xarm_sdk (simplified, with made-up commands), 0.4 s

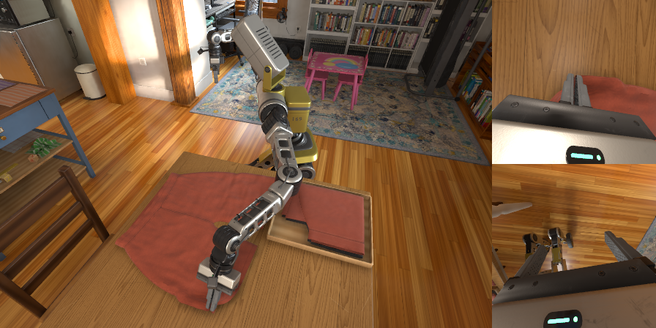R 327 -332 222, 0 0 -100, 0 -100 0, 110. L 277 829 40, 23 45 -86, 89 -46 0, 4. Base. Camera 185 1141 840, -1 -75 -66, -100 2 0
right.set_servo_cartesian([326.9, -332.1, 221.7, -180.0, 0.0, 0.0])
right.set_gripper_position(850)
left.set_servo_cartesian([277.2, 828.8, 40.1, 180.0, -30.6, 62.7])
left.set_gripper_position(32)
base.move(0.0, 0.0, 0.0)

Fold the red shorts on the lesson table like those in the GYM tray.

right.set_servo_cartesian([326.8, -332.1, 221.5, -180.0, 0.0, 0.0])
left.set_servo_cartesian([275.3, 803.4, 67.0, 180.2, -33.4, 62.5])
left.set_gripper_position(0)
base.move(0.1, 0.0, 0.0)
